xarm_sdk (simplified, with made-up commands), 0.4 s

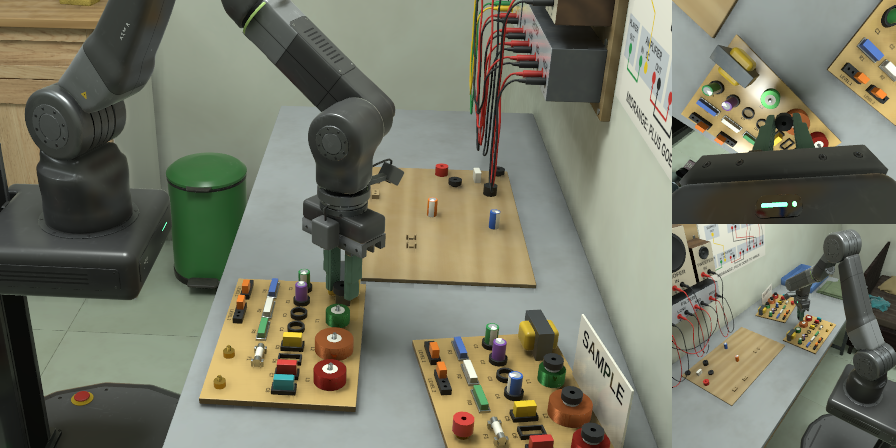R 506 -267 91, 0 1 -100, 77 -64 -1, 24. Base. Camera 565 -1333 735, -6 89 -46, 100 7 1
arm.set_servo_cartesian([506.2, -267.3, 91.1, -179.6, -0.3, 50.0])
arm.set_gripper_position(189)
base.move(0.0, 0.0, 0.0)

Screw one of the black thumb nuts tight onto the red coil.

arm.set_servo_cartesian([499.8, -366.7, 77.2, -179.6, 0.0, 67.1])
arm.set_gripper_position(144)
base.move(-0.1, 0.0, 0.0)
